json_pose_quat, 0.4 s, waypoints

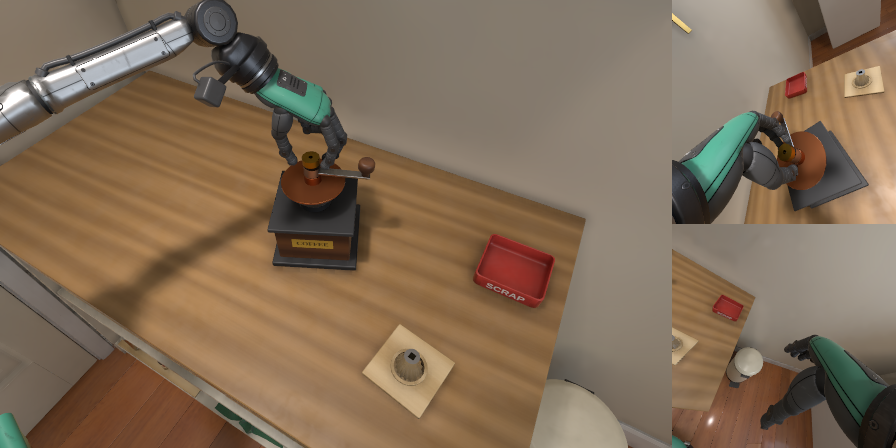R 441 -170 1131, 0 0 -100, 100 0 0, 96, tips 15 -12 123, 21 106 124, 4 106 125, -13 107 122, -28 104 102. L 565 369 1017, 0 1 -100, -66 75 1, 36, tips 15 -21 125, 23 -72 125, 6 -72 126, -10 -40 66, -21 -39 59. Base. Camera 270 3 1429, 43 46 -78, 70 -71 -3
{"right": {"position": [0.441, -0.170, 1.131], "rotation": [0.000, 0.707, 0.707, 0.001], "gripper": 0.096, "thumb": [0.015, -0.012, 0.123], "index": [0.021, 0.106, 0.124], "middle": [0.004, 0.106, 0.125], "ring": [-0.013, 0.107, 0.122], "little": [-0.028, 0.104, 0.102]}, "left": {"position": [0.565, 0.369, 1.017], "rotation": [0.002, -0.351, 0.936, 0.004], "gripper": 0.036, "thumb": [0.015, -0.021, 0.125], "index": [0.023, -0.072, 0.125], "middle": [0.006, -0.072, 0.126], "ring": [-0.010, -0.040, 0.066], "little": [-0.021, -0.039, 0.059]}, "base": [0.000, 0.000, 0.000]}

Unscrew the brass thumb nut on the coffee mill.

{"left": {"position": [0.567, 0.369, 1.019], "rotation": [-0.001, 0.079, 0.997, 0.001], "gripper": 0.035, "thumb": [0.015, -0.022, 0.125], "ring": [-0.010, -0.040, 0.065]}}
